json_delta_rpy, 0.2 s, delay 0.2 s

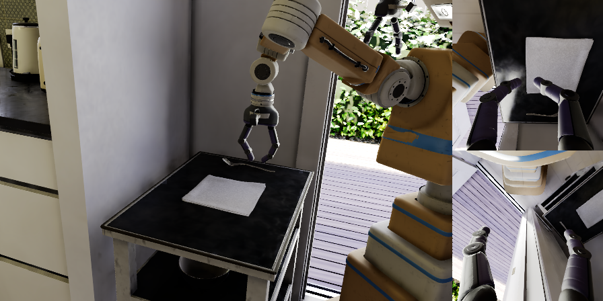R 281 45 1110, 0 0 -100, 0 100 0, 126, tips 0 -74 146, 0 74 147. L 234 481 825, 0 -1 -100, 67 74 0, 20, tips 0 19 146, 0 -18 146. Camera -581 973 1182, 85 -41 -34, -42 -91 5

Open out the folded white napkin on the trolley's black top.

{"left": {"position": {"x": -3.8, "y": 9.9, "z": -17.1}, "rotation": {"roll": 0.3, "pitch": 0.0, "yaw": 9.0}}}
